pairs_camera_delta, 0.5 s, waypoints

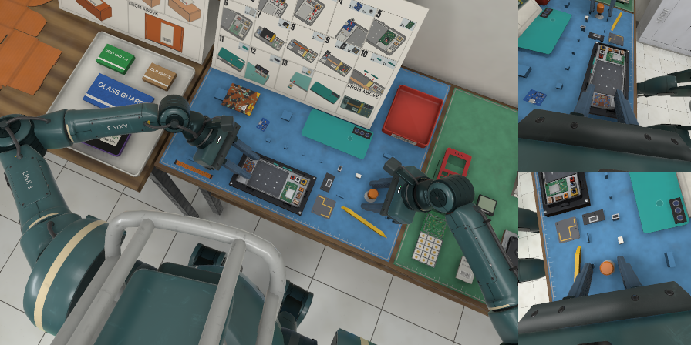R 252 52 950, -44 7 89, 40 -88 26, 46. L -23 -17 959, 71 49 52, -41 87 -27, 37. Base. Camera 949, -1 -29 -96

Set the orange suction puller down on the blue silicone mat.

R: position x=+1 y=-10 z=-22 rotation rx=+0.3 ry=+0.2 rz=+0.1 grip=+1 | L: position x=+1 y=+1 z=+6 rotation rx=-0.1 ry=-0.1 rz=-0.1 | base forward=+0 left=+0 turn_left=+0.0
